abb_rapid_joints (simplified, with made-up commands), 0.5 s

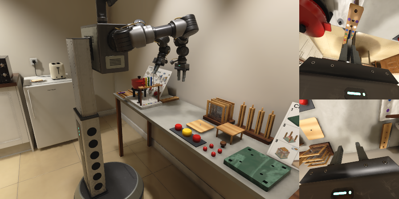R joints 104 20 -118 91 -67 13 -21, 563 -184 272, 0 -1 -100, -3 100 -1, 40. L joints 106 -3 -128 74 -65 55 -17, 482 57 295, -49 0 -87, -1 -100 0, 12. Torso joints 876. Base. Camera -373 -1180 587, 52 79 -33, 84 -55 0
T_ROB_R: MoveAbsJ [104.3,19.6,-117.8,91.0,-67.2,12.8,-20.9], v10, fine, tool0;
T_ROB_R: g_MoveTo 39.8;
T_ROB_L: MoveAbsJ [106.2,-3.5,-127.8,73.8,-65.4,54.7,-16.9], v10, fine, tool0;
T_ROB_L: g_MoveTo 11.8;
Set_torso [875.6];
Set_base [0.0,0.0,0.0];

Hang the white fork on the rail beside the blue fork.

T_ROB_R: MoveAbsJ [104.3,19.6,-117.8,91.1,-67.2,12.7,-20.8], v10, fine, tool0;
T_ROB_L: MoveAbsJ [98.9,-4.8,-130.1,69.9,-62.5,50.0,-17.3], v150, fine, tool0;
T_ROB_L: g_MoveTo 0.0;
Set_base [0.1,0.0,0.0];
